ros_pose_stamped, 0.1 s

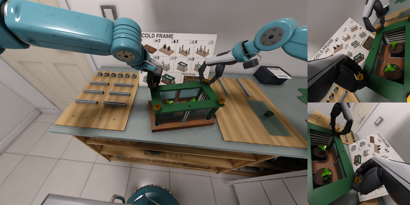R 588 -189 976, 0 0 -100, 68 73 0, 16, tips 15 31 124, 24 61 125, 6 64 125. L 532 44 974, 0 1 -100, -93 37 1, 17, tips 16 -31 124, 24 -62 125, 6 -65 125. Base. Head 6 49. Camera 190 8 1256, 66 7 -75, 10 -100 0
right_pose: {position: {x: 0.5882, y: -0.1892, z: 0.9764}, orientation: {x: -0.364, y: -0.931, z: 0.002, w: 0.000}}
right_gripper: {position: 0.0161}
right_thumb: {thumb_x: 0.0150, thumb_y: 0.0314, thumb_z: 0.1241}
right_index: {index_x: 0.0238, index_y: 0.0607, index_z: 0.1252}
right_middle: {middle_x: 0.0060, middle_y: 0.0644, middle_z: 0.1251}
left_pose: {position: {x: 0.5320, y: 0.0435, z: 0.9743}, orientation: {x: 0.562, y: -0.827, z: -0.003, w: 0.000}}
left_gripper: {position: 0.0174}
left_thumb: {thumb_x: 0.0165, thumb_y: -0.0312, thumb_z: 0.1238}
left_index: {index_x: 0.0239, index_y: -0.0621, index_z: 0.1252}
left_middle: {middle_x: 0.0064, middle_y: -0.0651, middle_z: 0.1248}
base: {forward: 0.0000, left: 0.0000, turn_left: 0.000}
head: {pan: 0.100, tilt: 0.851}

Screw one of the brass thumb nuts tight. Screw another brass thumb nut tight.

right_pose: {position: {x: 0.5881, y: -0.1882, z: 0.9764}, orientation: {x: -0.539, y: -0.842, z: 0.002, w: 0.001}}
right_gripper: {position: 0.0016}
right_thumb: {thumb_x: 0.0175, thumb_y: 0.0455, thumb_z: 0.1200}
right_index: {index_x: 0.0228, index_y: 0.0555, index_z: 0.1231}
right_middle: {middle_x: 0.0057, middle_y: 0.0565, middle_z: 0.1222}
left_pose: {position: {x: 0.5330, y: 0.0435, z: 0.9753}, orientation: {x: 0.389, y: -0.921, z: 0.000, w: 0.002}}
left_gripper: {position: 0.0028}
left_thumb: {thumb_x: 0.0163, thumb_y: -0.0431, thumb_z: 0.1200}
left_index: {index_x: 0.0226, index_y: -0.0553, index_z: 0.1233}
left_middle: {middle_x: 0.0064, middle_y: -0.0592, middle_z: 0.1228}
base: {forward: 0.0000, left: -0.0002, turn_left: 0.000}
head: {pan: 0.102, tilt: 0.848}
